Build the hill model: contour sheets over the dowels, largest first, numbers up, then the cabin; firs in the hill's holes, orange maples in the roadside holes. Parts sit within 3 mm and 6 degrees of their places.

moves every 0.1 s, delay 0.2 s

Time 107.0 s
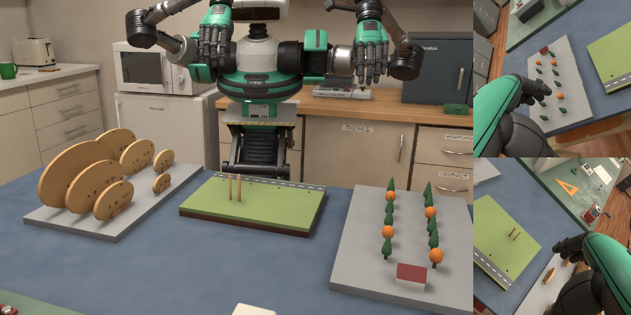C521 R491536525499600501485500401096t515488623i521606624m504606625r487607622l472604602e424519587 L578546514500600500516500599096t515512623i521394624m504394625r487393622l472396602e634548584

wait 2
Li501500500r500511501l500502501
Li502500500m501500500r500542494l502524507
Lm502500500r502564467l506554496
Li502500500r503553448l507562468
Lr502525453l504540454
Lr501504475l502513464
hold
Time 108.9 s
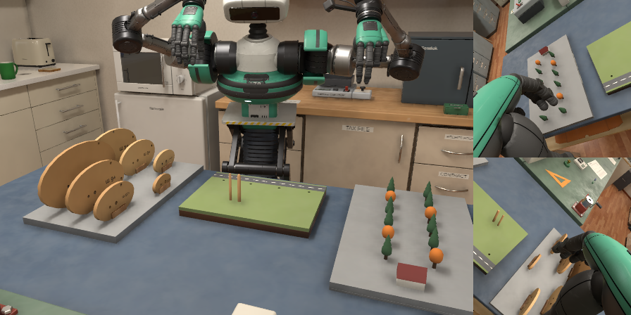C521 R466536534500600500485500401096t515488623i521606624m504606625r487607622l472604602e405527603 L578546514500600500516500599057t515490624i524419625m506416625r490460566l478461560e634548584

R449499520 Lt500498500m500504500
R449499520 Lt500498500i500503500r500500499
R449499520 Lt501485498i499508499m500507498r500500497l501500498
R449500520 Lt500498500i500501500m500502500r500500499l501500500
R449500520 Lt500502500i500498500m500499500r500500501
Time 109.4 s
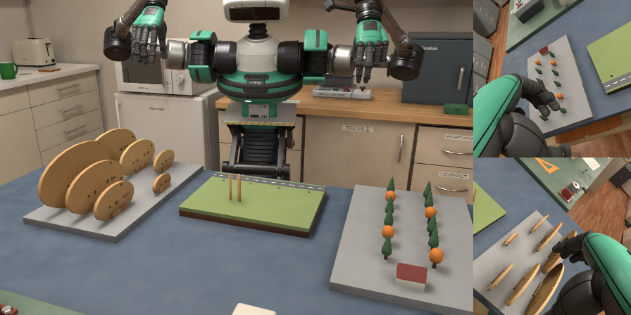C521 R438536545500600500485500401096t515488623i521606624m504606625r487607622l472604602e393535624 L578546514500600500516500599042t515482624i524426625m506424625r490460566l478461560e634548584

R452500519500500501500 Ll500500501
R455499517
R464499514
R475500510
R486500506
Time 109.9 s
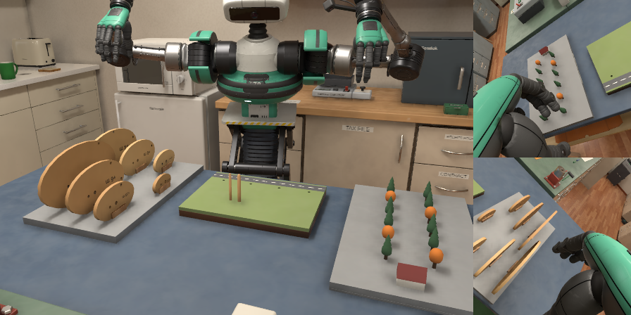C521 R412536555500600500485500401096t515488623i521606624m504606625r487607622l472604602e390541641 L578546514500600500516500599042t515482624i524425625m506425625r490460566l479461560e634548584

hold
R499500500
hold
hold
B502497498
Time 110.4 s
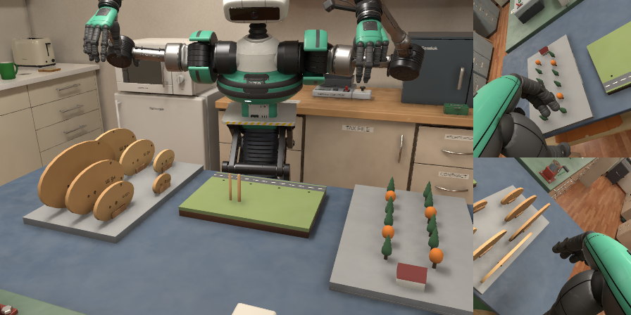C521 R407536557499600500485500401096t515488623i521606624m504606625r487607622l472604602e390542643 L578546514500600500516500599042t515482624i524425625m506425625r490460566l479461560e634548584

B507488493
B513477487
B519466482
B524458476
B528451472
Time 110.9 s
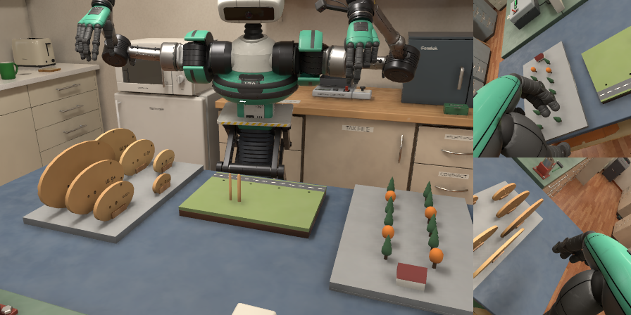C521 R395536558499600500481500402096t515488623i521606624m504606625r487607622l472604602e380542644 L564546509499600499520501598042t515482624i524425625m506425625r490460566l479461560e621548576

R499500500 B529448471
B529447471
B529449471
B527453473
B522460477
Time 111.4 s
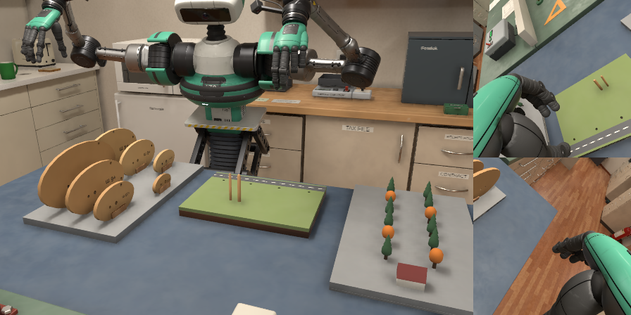C521 R354536562499600501471500404096t515488623i521606624m504606625r487607622l472604602e350542649 L517546495500600500530500595042t515482624i524425625m506425625r490460566l479461560e583548555

B517469482
B512480489
hold
hold
hold
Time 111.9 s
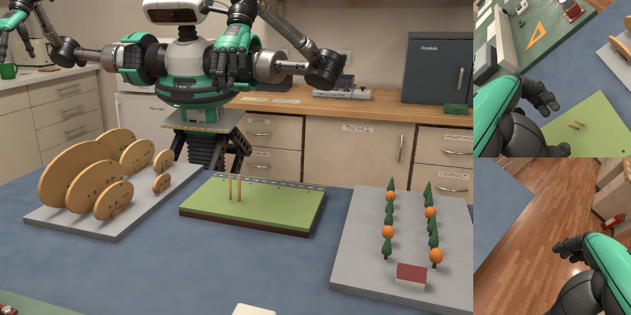C521 R333537565500600501466501406096t515488623i521606624m504606625r487607622l472604602e335542653 L492546489500600500536500593042t515482624i524425625m506424625r490460566l479461560e562548546

hold
hold
hold
hold
hold
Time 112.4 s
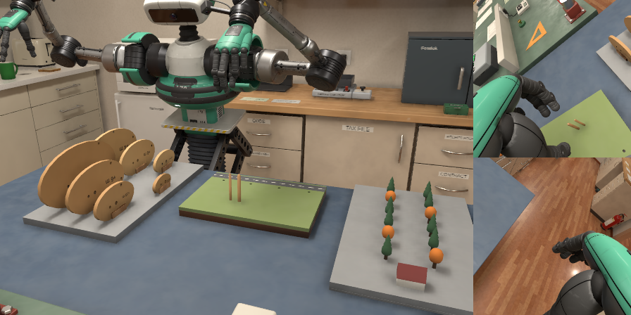C521 R334537565499600501466500406096t515488623i521606624m504606625r487607622l472604602e335542653 L493546489500600500536500593042t515482624i524425625m506424625r490460566l479461560e562548547

hold
L498499499
L494499495498501501500
L490499490496501502500
L486497485493501503500
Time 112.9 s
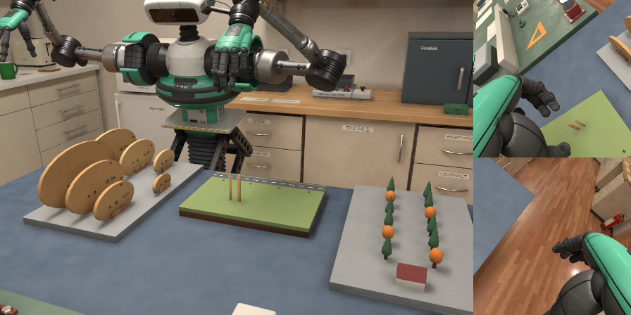C521 R335536565499600501466500406096t515488623i521606624m504606625r487607622l472604602e335542653 L492546489499600499536502593042t515482624i524425625m506424625r490460566l479461560e562548546

L480496481491502505500e495500495
L474495478489503506500e492499493
L469492475486504506500e491500492
L464490473484506506500e488501490
L459488472482507507500e485502488
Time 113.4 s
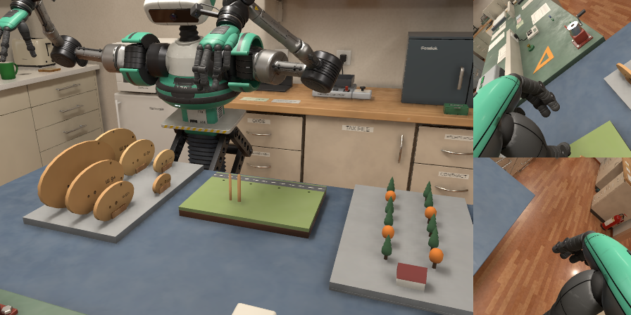C521 R335536565499600501466500406096t515488623i521606624m504606625r487607622l472604602e335542653 L480544477490598481540521589042t515482624i524425625m506424625r490460566l479461560e557549542

L453485473479508507500e482501487
L448482476477510507500e482501488
L443480482475513507500e480500488
L439479489473515506500e479500488
L434479498472518505500e475500487
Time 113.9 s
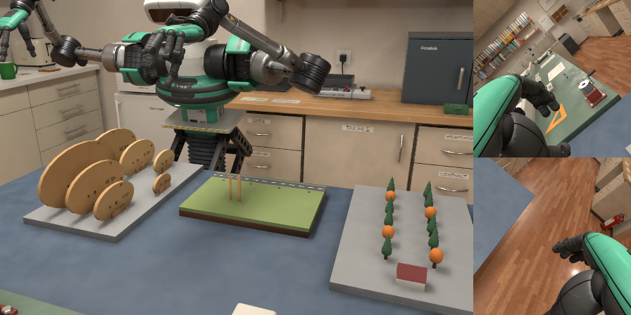C521 R335536565499600501466500406096t515488623i521606624m504606625r487607622l472604602e335542653 L453535462473582450549557566042t515482624i524425625m506424625r490460566l479461560e547549535

L433478506471520506500e475500488
L437474514471520507500e476499490
L440475523471522507500e476499491
L441480534472525505500e475498492
L443491544473528501500e474499493
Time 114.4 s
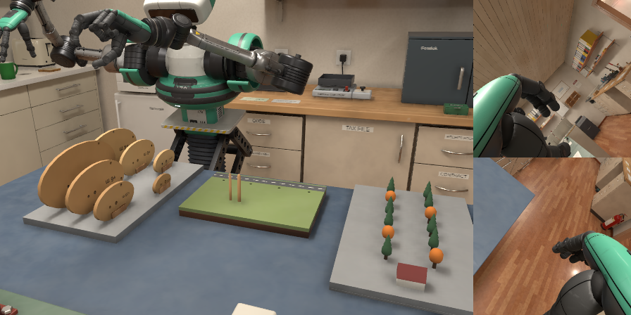C521 R335536565499600501466500406096t515488623i521606624m504606625r487607622l472604602e335542653 L417520466444545431555583508042t515482624i524425625m506424625r490460566l479461560e533547529

L445502552474530498500e474499494
L450515558475531494500e473499495
L457527560477531490500e474498496
L474530544486527487500e478496497
L493527517498520486500e487496499
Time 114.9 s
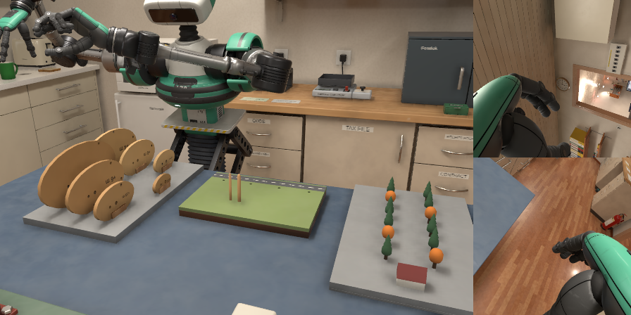C521 R335536565499600501466500406096t515488623i521606624m504606625r487607622l472604602e335542653 L388523495413523456547567442042t515482624i524425625m506424625r490460566l479461560e519546526

L505524498506513483500e491494500
L510527490509508479500e492494500
L513529487509504477500e493495500
L515530485509500477500e494496500
L517528484509497477500e494495500
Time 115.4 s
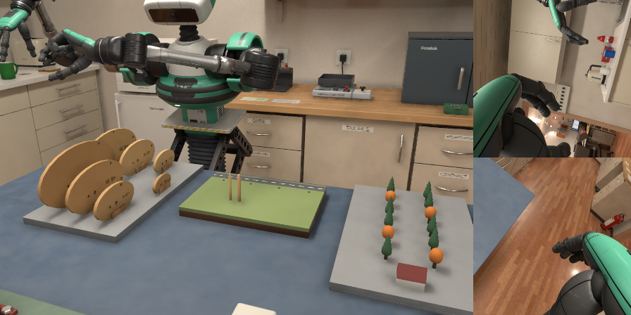C521 R335536565499600501466500406096t515488623i521606624m504606625r487607622l472604602e335542653 L390540497419554479553555435042t515482624i524425625m506424625r490460566l479461560e513544525

L519526483509495478500e494495500
L520523483509494479500e494495500
L519520485508493481500e495495500
L517517486506492484500e496497500
L515512488505493487500e496497500
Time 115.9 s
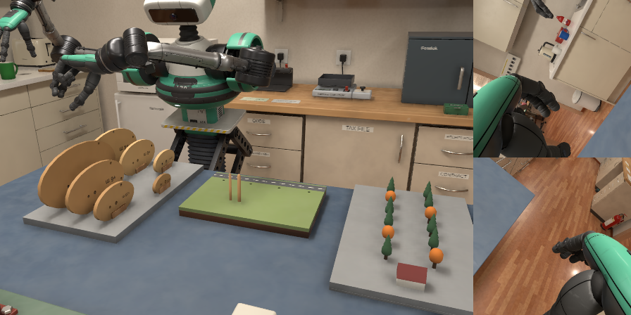C521 R335536565499600501466500406096t515488623i521606624m504606625r487607622l472604602e335542653 L401556488448584485577538449042t515482624i524425625m506424625r490460566l479461560e511542525

L512509492504494490500e497497500
L508507495503496493500e498499500
L504502497501498497500
L502501499500499499500
hold
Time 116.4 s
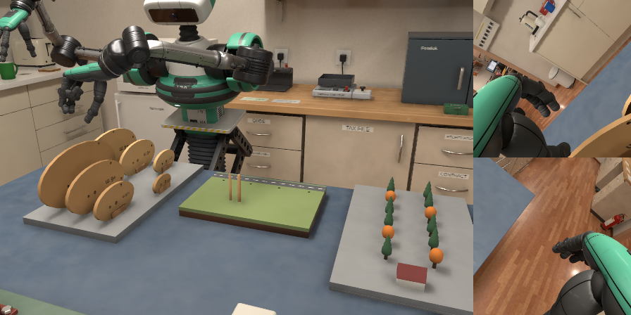C521 R335536565499600501466500406096t515488623i521606624m504606625r487607622l472604602e335542653 L407561484464592487587528460042t515482624i524425625m506424625r490460566l479461560e510541525

L500499500
hold
L500501500
L500508500
L500516500
L501526500
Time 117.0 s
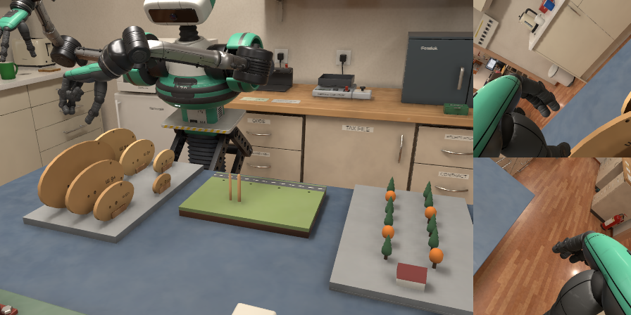C521 R335536565499600501466500406096t515488623i521606624m504606625r487607622l472604602e335542653 L407561484464592486587528460042t515482624i524425625m506424625r490460566l479461560e510542525

L501532500
L501532500500501500500
L500528500
L500522500
L500515501
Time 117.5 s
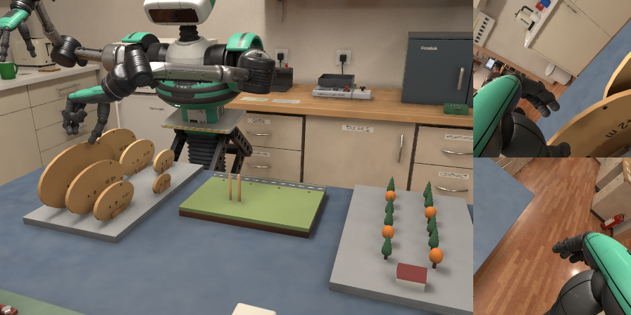C521 R335536565499600501466500406096t515488623i521606624m504606625r487607622l472604602e335542653 L407576483464592487587528459042t515482624i524425625m506424625r490460566l479461560e512549525

L500507500
hold
hold
hold
hold
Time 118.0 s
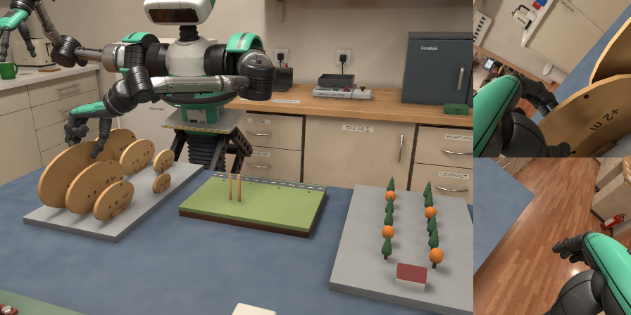C521 R335536565499600501466500406096t515488623i521606624m504606625r487607622l472604602e335542653 L407582483464592487587528459042t515482624i524425625m506424625r490460566l479461560e512551525

hold
L500499501
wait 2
Lt500498500i499500500m499501500
Lt500491501i499504501m498504501
Lt500489500m498504501
Lt501489500m498504501
Lt502487499i500504501m499505501
Lt502488499i500504501m500505500
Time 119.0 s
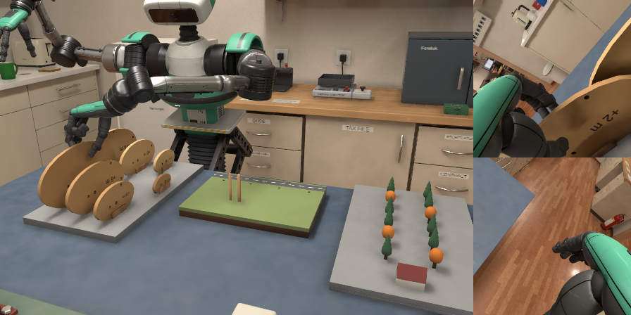C521 R335536565499600501466500406096t515488623i521606624m504606625r487607622l472604602e335542653 L407582484464592487587528459029t515472625i523428626m504428626r490460566l479461560e512551525

Lt502487498i500505500m500506499
Lt502487497i499507499m501507499
Li499507499m500506499
Lt501494498i499506499m500506499
Lt500491497i499507499m500507498
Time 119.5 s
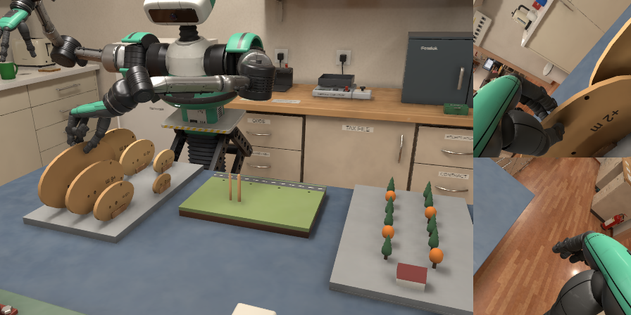C521 R335536565499600501466500406096t515488623i521606624m504606625r487607622l472604602e335542653 L407582483464592487587528459005t518456622i522436626m504436626r490460566l479461560e512551525

Lt500487495i500507498
Lt500484493
L500499500t500483493i500506498
L500492500t499483492
L500483500t499482491
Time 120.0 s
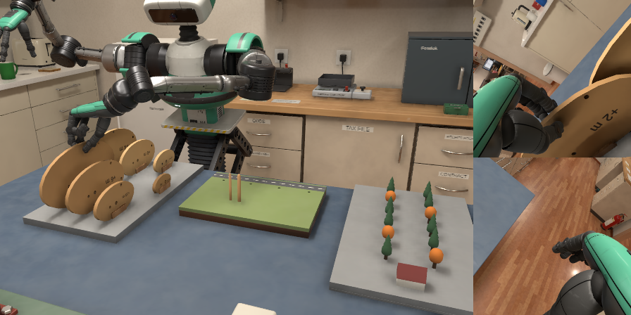C521 R335536565499600501466500406096t515488623i521606624m504606625r487607622l472604602e335542653 L407582483464592487587528459003t518454622i522436626m503437626r490460566l479461560e512551525

L500474501
L500467501
L500458500
L502451500499500499500
L513452501494504497500
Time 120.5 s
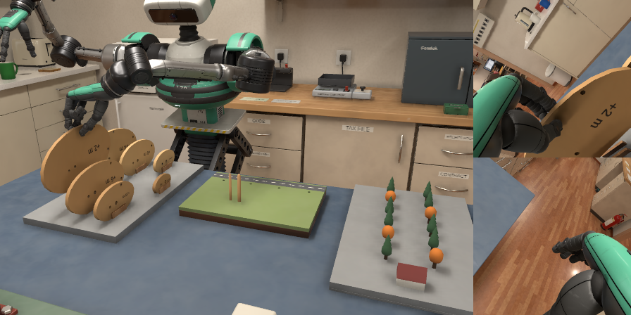C521 R335536565499600501466500406096t515488623i521606624m504606625r487607622l472604602e335542653 L407567483464592487587528459002t517452622i522435627m503436627r490460566l479461560e510544525

L526460501488508495500
L538476501483511493500
L545492501480514491500
L548504501479515490500
L548510501479515489500
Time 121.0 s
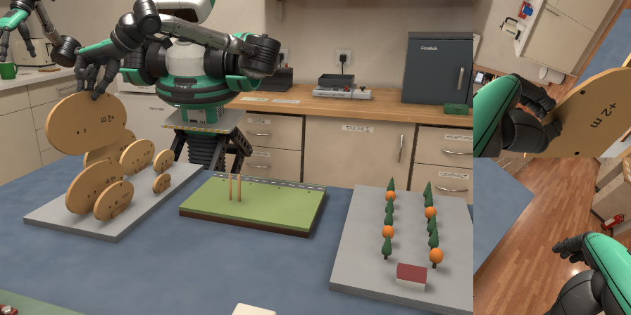C521 R335536565499600501466500406096t515488623i521606624m504606625r487607622l472604602e335542653 L423550483470590469581507441002t517452622i522435627m503436627r490460566l479461560e518534527

L548514501479515489500
L548516501479516490500
L549518501479516490500
L549518501478515489500
L549518501478515489500
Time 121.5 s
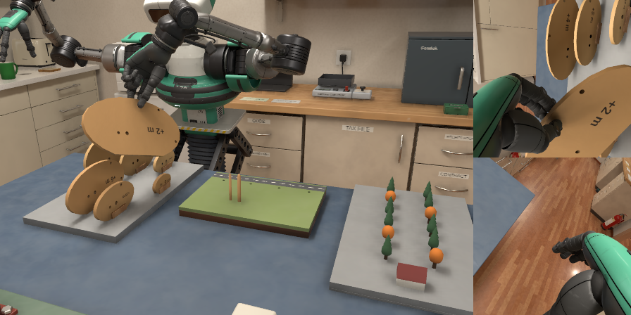C521 R335536565499600501466500406096t515488623i521606624m504606625r487607622l472604602e335542653 L449557482473577442558465427002t517452621i522434627m503436627r490460566l479461560e540536532

L549518501479515490500e541508525
L549518501480515490500e540509529
L549517500479515490500e539512533
L549517500479515490500e537512537
L549518500479514490500
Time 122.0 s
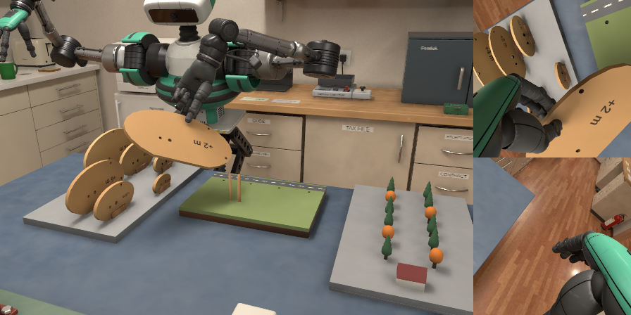C521 R335536565499600501466500406096t515488623i521606624m504606625r487607622l472604602e335542653 L476566482466554423528428437002t517452621i522434627m503436627r490460566l479461560e562542547

L549517499479514490500
L550518499479515490500
L550518499478515490500
L548518499479514490500
L541520500482512491500
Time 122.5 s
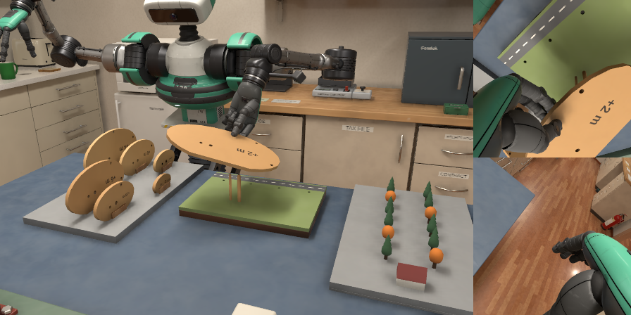C521 R335536565499600501466500406096t515488623i521606624m504606625r487607622l472604602e335542653 L502575481451528418499405468002t517452621i522434627m503436627r490460566l479461560e579548573

L532523500486510493500e507506533
L518522499492506496500
L506517499
L501510500
L500504500
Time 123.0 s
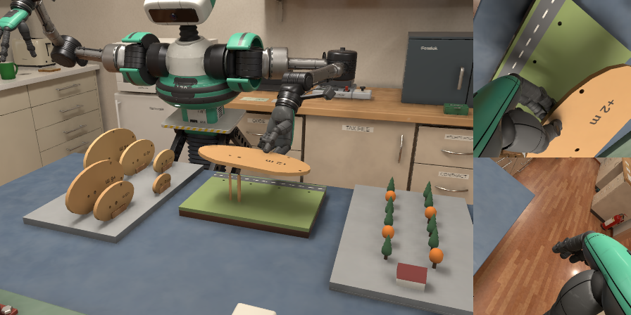C521 R335536565499600501466500406096t515488623i521606624m504606625r487607622l472604602e335542653 L516586480441516421486401490002t517452621i522434627m503436627r490460566l479461560e583550588

hold
hold
hold
L499501500501501497500
L500502500502502494500
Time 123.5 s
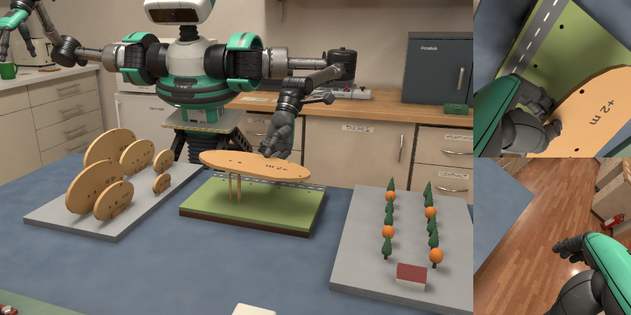C521 R335536565499600501466500406096t515488623i521606624m504606625r487607622l472604602e335542653 L516587480441517421486402490002t517452621i522434627m503436627r490460566l479461560e583550588

L500503500502503493500
L500503500501502494500
L500504500501501496500
L500505500
L500504500
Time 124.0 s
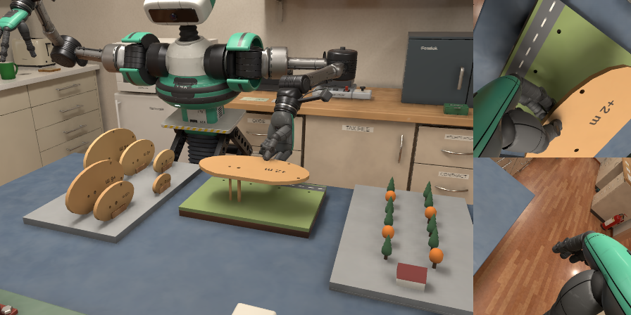C521 R335536565499600501466500406096t515488623i521606624m504606625r487607622l472604602e335542653 L516589480440525424475404488002t517452621i522434627m503436627r490460566l479461560e582549585

L500504500
L500504500
L500504500
L500506501
L500508501
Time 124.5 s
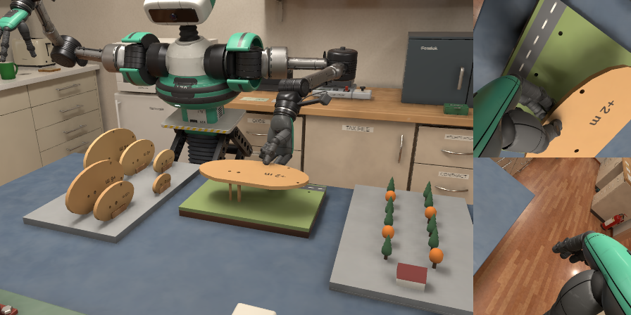C521 R335536565499600501466500406096t515488623i521606624m504606625r487607622l472604602e335542653 L516592480440526424475404487002t517452621i522434627m503436627r490460566l479461560e582549584

L500511500
L500512500
L500511500
L500507500
L500504500
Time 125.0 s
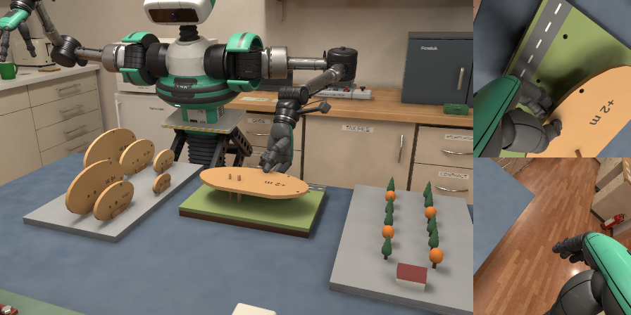C521 R335536565499600501466500406096t515488623i521606624m504606625r487607622l472604602e335542653 L516598480440525424475404488002t517452621i522434627m503436627r490460566l479461560e582549584

hold
hold
hold
Lt498499500i500505499m500503499
L501499501t500501500i500501500m500501500
L505498507i500499500m500499500
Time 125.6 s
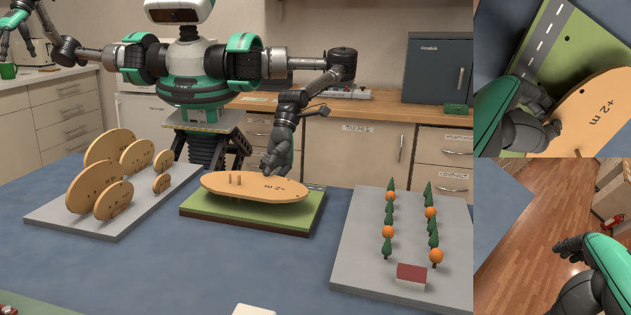C521 R335536565499600501466500406096t515488623i521606624m504606625r487607622l472604602e335542653 L516599480440526424475404487002t517452621i522434627m503436627r490460566l479461560e582549584

L509497512t500500499i500498500m500498500
L512495516t500501500i500497500m500497500
L512492517501499501500t500502500i499497500m500497500e503502524
L504485509506494503500t499515502i500494499m501493499e501503508
L495481498511487505500t498522502i501491499m502489499e499502487
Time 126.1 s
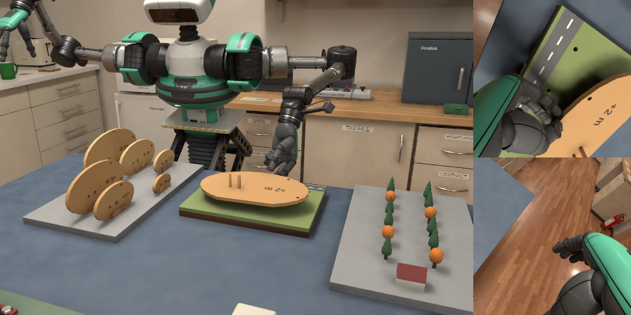C521 R335536565499600501466500406096t515488623i521606624m504606625r487607622l472604602e335542653 L521597487441526424476404487008t517455622i522431627m503433627r490460566l479461560e583549592

L488485492516482507500t498522502
L485490489520478508500t499515501i501498499m502496499
L484493489521477509500t500508500m501501499
L485494489520477509500t500504500
L485494489520477509500m501501500
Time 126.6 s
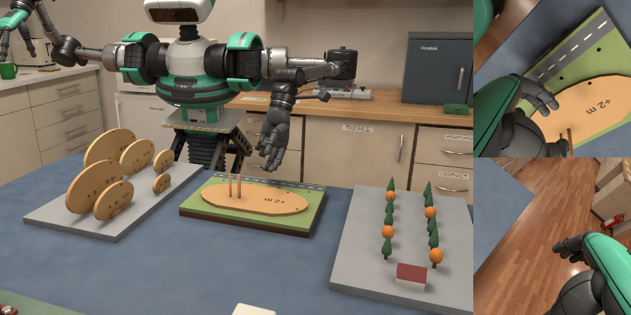C521 R335536565499600501466500406096t515488623i521606624m504606625r487607622l472604602e335542653 L516590483464544418499412453040t515479624i523424625m506424625r490460566l479461560e580549577

L485494489521477509500
L485494488521477509500
L486494487520477509500
L486495488520477509500
L486494488520477508500
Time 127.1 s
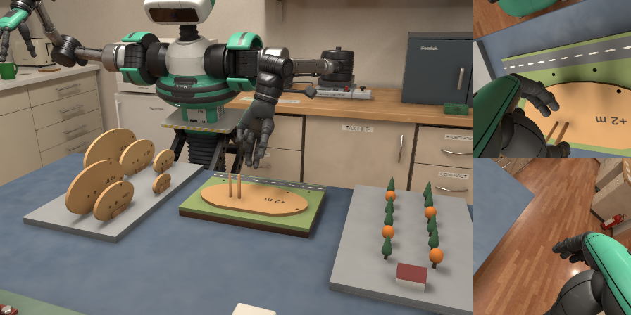C521 R335536565499600501466500406096t515488623i521606624m504606625r487607622l472604602e335542653 L509588477488571431538439431042t515481624i523424625m506425625r490460566l479461560e571547557

L486494487520477508500
L487495487520477509500
L487496487520477509500
L488495487520477509500
L488496487520477509500
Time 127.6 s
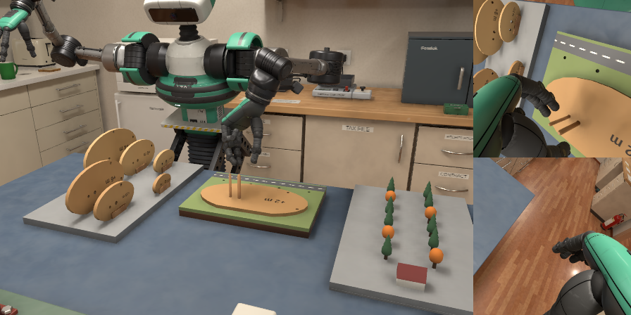C521 R335536565499600501466500406096t515488623i521606624m504606625r487607622l472604602e335542653 L502586472499592461575475439042t515481624i523424625m506425625r490460566l479461560e559546543

L489500488519478508500
L492510491513485505500
L496519495507492503500
L498523498502496501500
L500524500e502504500
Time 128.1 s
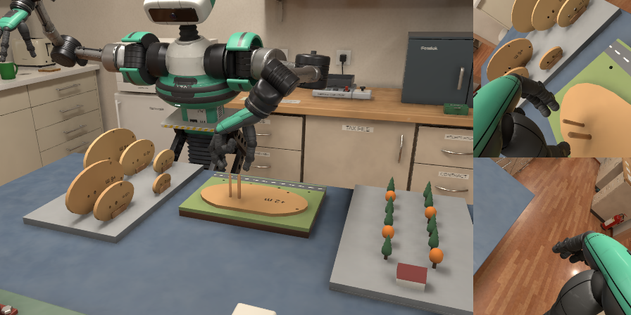C521 R335536565499600501466500406096t515488623i521606624m504606625r487607622l472604602e335542653 L496590467496599489593500463042t515481624i523424625m506425625r490460566l479461560e550548537

L501524501
L501523500
L500521500
L500517500
L500509500
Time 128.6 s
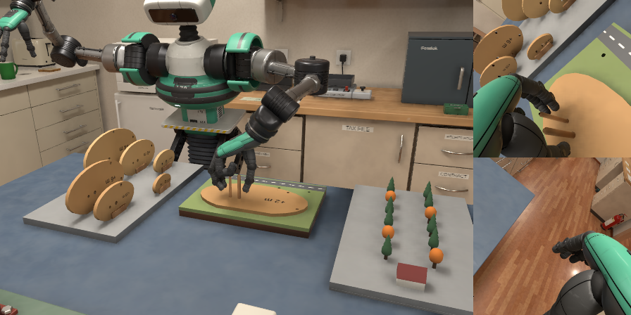C521 R335536565499600501466500406096t515488623i521606624m504606625r487607622l472604602e335542653 L496603467496599489593500464042t515481624i523424625m506425625r490460566l479461560e550551537

L500504500
L500502500500500500500i501500500
hold
L501502500
Li501499501
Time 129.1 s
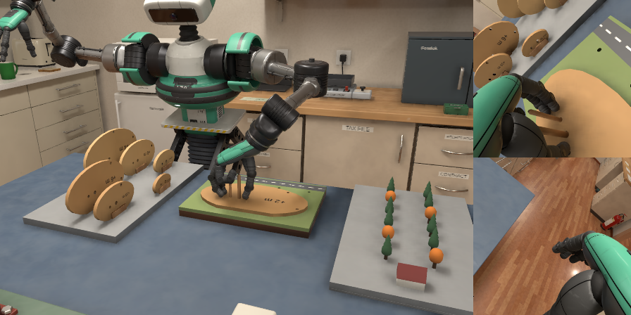C521 R335536565499600501466500406096t515488623i521606624m504606625r487607622l472604602e335542653 L496605467495599489593500464041t515481624i524425625m506425625r490460566l479461560e550552537

L501500501
L501492501
L500481500
L500468500
L498461502i499500499
L490462507500500501500
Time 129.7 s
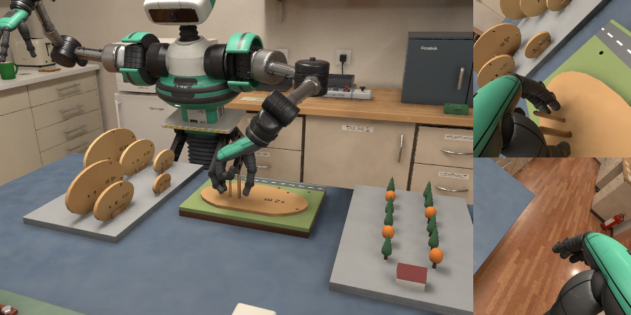C521 R335536565499600501466500406096t515488623i521606624m504606625r487607622l472604602e335542653 L496599467496599489593500464042t515481624i524424626m506425625r490460566l479461560e551550537

L479468514500500503500i499500500
L469479522500501504500
L461490528500501504500
L457495531500501505500
L457495531500501505500e504498503
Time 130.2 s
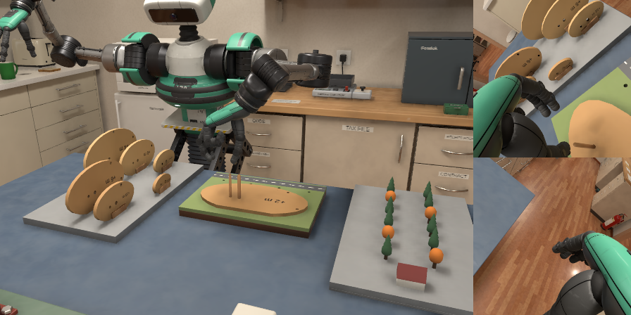C521 R335536565499600501466500406096t515488623i521606624m504606625r487607622l472604602e335542653 L486583475492599488593504463042t515481624i523424626m506425625r490460566l479461560e553547539

L458495530500500505500
L457495530500501506500
L457495531500501506500
L457495531500501506500
L457495530499501505500
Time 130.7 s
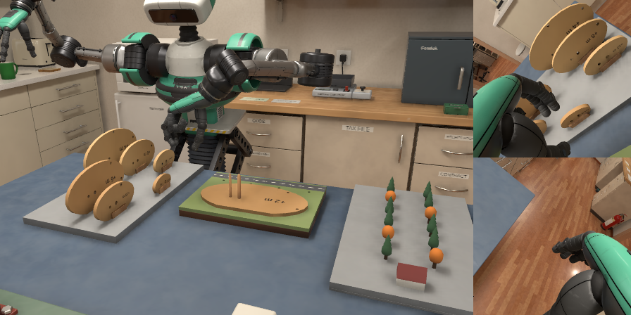C521 R335536565499600501466500406096t515488623i521606624m504606625r487607622l472604602e335542653 L462581491483598488592511462042t515481624i523424626m506425625r490460566l479461560e553546539

L457495530499501505500
L457495530500500506500
L457495531500500506500e484496491
L457495531499501505500e481494490
L458495531499501505500e480495490
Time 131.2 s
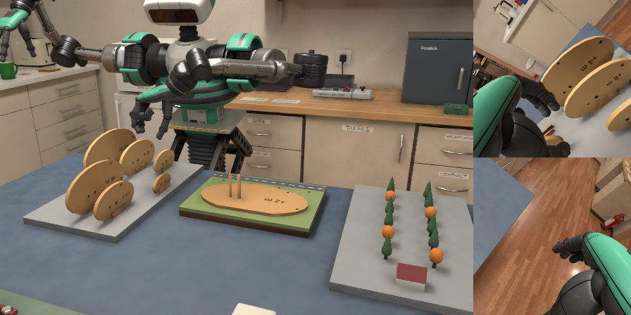C521 R335536565499600501466500406096t515488623i521606624m504606625r487607622l472604602e335542653 L438578508474596488590520461042t515481624i523424626m507425625r490460566l479461560e546546534

L459496530500501506500e478496490
L462499527500501505500
L475510518
L489520508499500502500
L497522501
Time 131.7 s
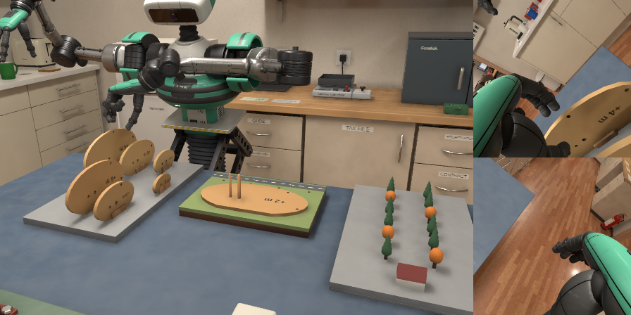C521 R335536565499600501466500406096t515488623i521606624m504606625r487607622l472604602e335542653 L416577524466593487587526459042t515481624i523424626m507425625r490460566l479461560e534544529

L500518500500500501500
L501510500
L501504500
hold
L500500500
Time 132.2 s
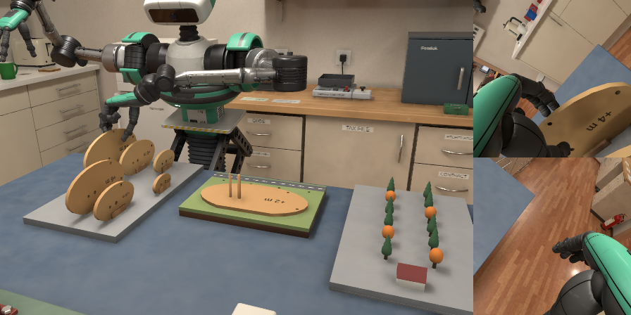C521 R335536565499600501466500406096t515488623i521606624m504606625r487607622l472604602e335542653 L414586525465593487587528459042t515481624i523424626m507425625r490460566l479461560e534547529

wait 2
Lt501491501i498503501m498504501
Lt500490500i499504501
Lt500489500m498504501
Lt501488499i500504500m498505500
Lt502489499i500505500m499505500
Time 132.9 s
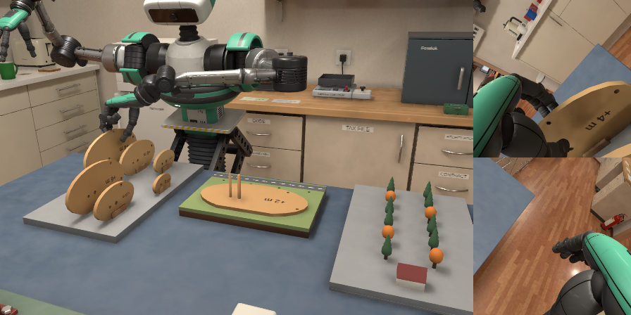C521 R335536565499600501466500406096t515488623i521606624m504606625r487607622l472604602e335542653 L414586525465593487587528459031t516474625i522427627m505428626r490460566l479461560e534547529

Lt502489499i500505500m499505500
Lt502488498i500505500m500506500
Lt502489497i500506499m500506499
Li499506499m501506498
Lt501492497i499506499m501507497
